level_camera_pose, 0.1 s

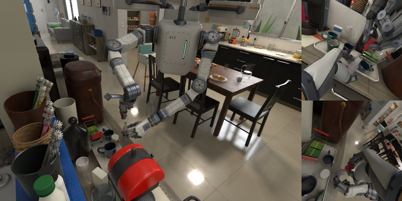R -108 513 710, -1 100 0, -32 -1 95, 10, tips 14 33 123, 25 62 126, 6 55 124, -10 43 56, -22 42 51. L -95 621 716, -83 49 26, 30 0 95, 46, tips 15 -17 125, 23 -77 125, 7 -77 125, -10 -40 66, -21 -39 60. Camera 694, 3 50 86, 100 -7 0
R473628428499600500468499595010t500500500i500500500m500500500r500500500l500500500 L476655429417549526530500595046t500500500i500500500m500500500r500500500l500500500

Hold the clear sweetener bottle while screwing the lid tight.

R473628428499600500464499593000t504517494i497485495m500496498 L475655429417550526530500595046t500501500
